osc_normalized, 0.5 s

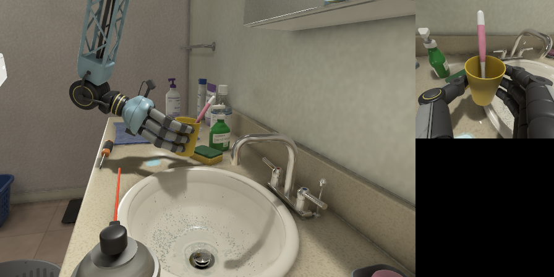R 586 -244 108, 76 -51 -39, -54 -84 4, 61, tips 0 -45 176, 30 41 178, 0 40 178, -30 36 178. Camera 250 -875 323, 53 79 -30, 84 -55 4

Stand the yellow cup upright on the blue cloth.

[0.180, 0.683, 0.002, -0.019, -0.095, 0.202, 0.39, 0.000, 0.000, 0.000, 0.000, 0.000, 0.000, 0.000, 0.000, 0.000, 0.000, 0.000, 0.000]
